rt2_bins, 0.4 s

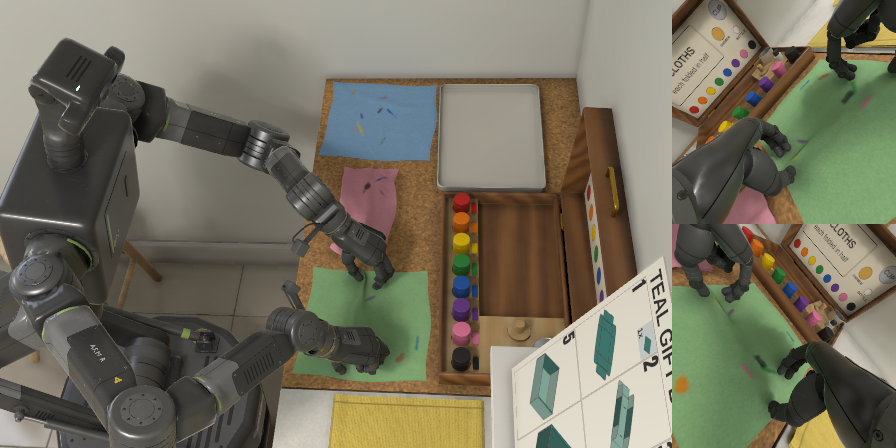R 558 -183 15, 0 0 -100, 92 38 0, 39, tips 15 16 124, 23 69 124, 6 70 124, -10 40 64, -21 40 57. L 560 12 14, 2 0 -100, -96 28 -2, 21, tips 16 -31 123, 23 -68 125, 6 -66 124, -10 -40 59, -21 -40 54. Base. Camera 714 -1015 1433, -12 63 -77, 99 10 -8

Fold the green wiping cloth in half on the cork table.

0 128 128 128 128 128 128 142 127 115 131 129 135 130 129 135 130 128 128 130 128 128 130 128 128 128 128 128 128 189 128 130 129 129 128 129 128 128 129 128 128 130 128 128 129 128 128 128
